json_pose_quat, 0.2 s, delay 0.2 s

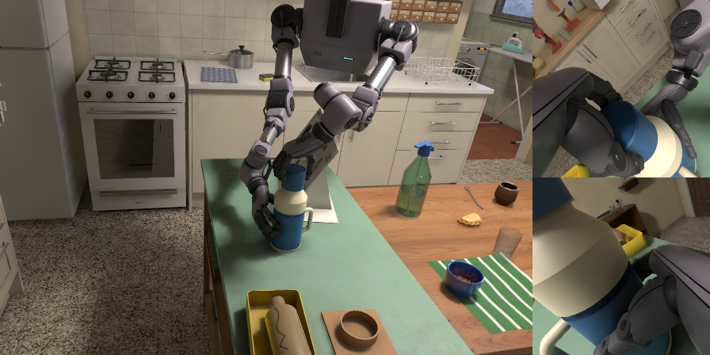R 634 93 900, 2 91 -42, 100 -2 0, 86, tips 15 -3 126, 25 99 126, 5 98 125, -15 96 122, -38 94 107. L 634 100 1057, 0 0 -100, -43 90 0, 58, tips 16 -10 124, 24 -83 125, 5 -84 126, -13 -77 122, -34 -77 109. Base. Camera 1611 451 1582, -81 -36 -46, -44 89 8
{"right": {"position": [0.634, 0.093, 0.900], "rotation": [0.375, -0.604, -0.589, -0.384], "gripper": 0.086, "thumb": [0.015, -0.003, 0.126], "index": [0.025, 0.099, 0.126], "middle": [0.005, 0.098, 0.125], "ring": [-0.015, 0.096, 0.122], "little": [-0.038, 0.094, 0.107]}, "left": {"position": [0.634, 0.100, 1.057], "rotation": [0.001, -0.223, 0.975, -0.001], "gripper": 0.058, "thumb": [0.016, -0.010, 0.124], "index": [0.024, -0.083, 0.125], "middle": [0.005, -0.084, 0.126], "ring": [-0.013, -0.077, 0.122], "little": [-0.034, -0.077, 0.109]}, "base": [0.000, 0.000, 0.000]}

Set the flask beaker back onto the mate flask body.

{"right": {"position": [0.633, 0.093, 0.900], "rotation": [0.375, -0.603, -0.590, -0.384], "gripper": 0.071, "thumb": [0.016, 0.036, 0.126], "index": [0.024, 0.076, 0.128], "middle": [0.005, 0.085, 0.125], "ring": [-0.015, 0.090, 0.123], "little": [-0.038, 0.094, 0.108]}, "left": {"position": [0.634, 0.099, 1.056], "rotation": [0.000, -0.037, 0.999, -0.001], "gripper": 0.044, "thumb": [0.016, -0.032, 0.121], "index": [0.023, -0.069, 0.124], "middle": [0.005, -0.075, 0.124], "ring": [-0.014, -0.077, 0.122]}}
